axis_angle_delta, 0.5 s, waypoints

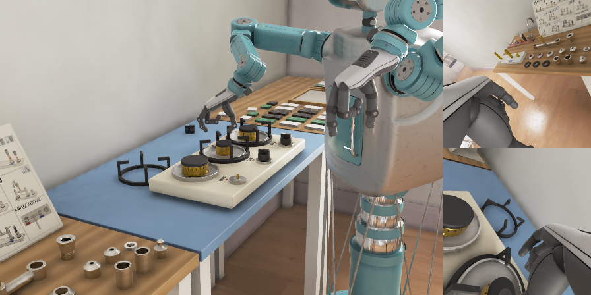R 460 -208 131, -1 1 -100, 91 -42 -1, 39, tips 15 10 115, 15 84 115, 6 44 74. L 389 489 343, 0 0 -100, -97 -24 0, 48, tips 15 -3 124, 15 -90 126, 6 -43 74. Base. Camera 858 1334 628, -24 -91 -33, -96 26 -2

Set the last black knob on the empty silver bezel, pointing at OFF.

right position: 0.1 -18.3 -2.1; rotation: 0.00 -0.02 1.00 11.9; thumb: 0.0 0.0 0.0; index: 0.0 0.0 0.0; middle: 0.0 0.0 0.0
left position: 0.0 0.0 0.0; rotation: 0.91 0.35 0.21 0.1; gripper: 4.9; thumb: 0.0 0.0 0.0; index: 0.0 0.0 0.0; middle: 0.0 0.0 0.0
base: 0.0 0.0 0.0
